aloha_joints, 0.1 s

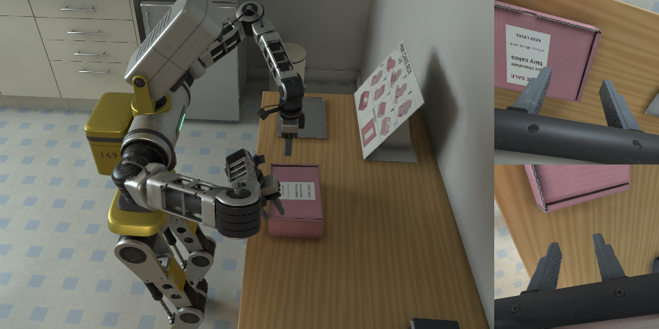R joints 107 32 -117 135 -119 72 15, 366 -94 153, 42 3 -91, 90 7 42, 40. L joints 119 39 -122 113 106 -70 67, 400 158 191, 0 0 -100, -3 100 0, 60. Torso joints 453. Base. Camera 377 -956 1140, -7 73 -68, 100 9 -1
[2.071, 0.679, -2.135, 1.973, 1.853, -1.222, 1.164, 0.55, 1.872, 0.559, -2.049, 2.354, -2.069, 1.250, 0.259, 0.36, 0.453, 0.000, 0.000, 0.000]

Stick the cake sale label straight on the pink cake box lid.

done
